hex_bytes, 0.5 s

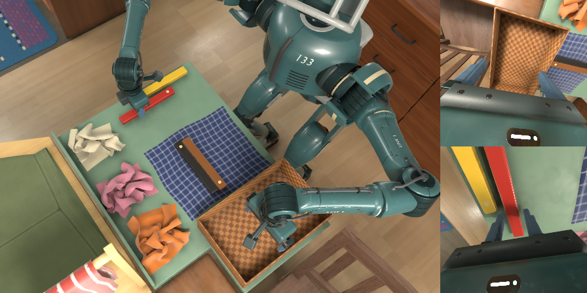R -213 1185 675, 1 100 0, 60 -1 -80, 41. L 153 1008 252, 0 100 0, -61 0 80, 110. Base. Camera 1212, 4 91 42, 100 -4 0

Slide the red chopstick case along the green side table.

7FF80089181C8017E39FC800800800800800800000800800800
